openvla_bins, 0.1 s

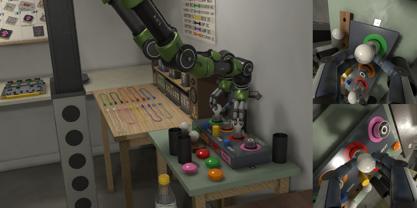R 352 78 1654, -11 98 -14, -35 -17 -92, 34, tips 0 -25 145, 12 23 145, -12 27 147. L 295 19 1850, -38 92 10, 84 29 46, 33, tips 0 26 145, 12 -28 147, -12 -20 145. Base. Camera 713, -6 -95 -30

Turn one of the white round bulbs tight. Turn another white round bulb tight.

128 128 128 128 128 128 61 128 118 131 128 132 128 128 139 131 128 128 128 128 128 128 60 128 138 130 128 115 131 128 126 128 128 128 128
